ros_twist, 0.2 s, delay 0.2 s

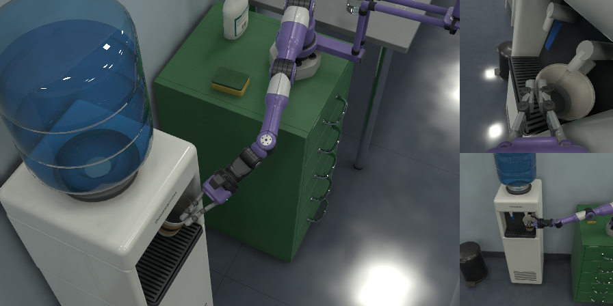R 633 -5 138, 83 -40 -39, -27 -90 34, 4. Camera 1262 459 1432, -52 -29 -80, -45 89 -2

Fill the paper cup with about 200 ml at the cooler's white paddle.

twist: {linear: {x: 0.000, y: 0.000, z: 0.000}, angular: {x: 0.00, y: 0.00, z: 0.00}}
gripper: {position: 0.000}
